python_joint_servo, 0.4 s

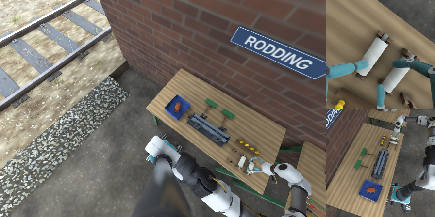R joints 53 91 -74 79 -85 69 72, 377 -637 84, 0 0 -100, -8 100 0, 54, tips 0 -33 200, 29 16 200, -29 17 200. Torso joints 470. Base. Camera 20 21 1119, 29 23 -93, 61 -79 -1
arm.servo_j([0.928, 1.592, -1.299, 1.372, -1.482, 1.207, 1.261])
arm.gripper.move(0.054)
arm.move_thumb(0.000, -0.033, 0.200)
arm.move_index(0.029, 0.016, 0.200)
arm.move_middle(-0.029, 0.017, 0.200)
torso.move(0.470)
base.move(0.000, 0.000, 0.000)

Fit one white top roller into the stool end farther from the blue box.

arm.servo_j([0.910, 1.587, -1.309, 1.302, -1.450, 1.187, 1.267])
arm.move_index(0.030, 0.017, 0.200)
arm.move_middle(-0.029, 0.016, 0.200)
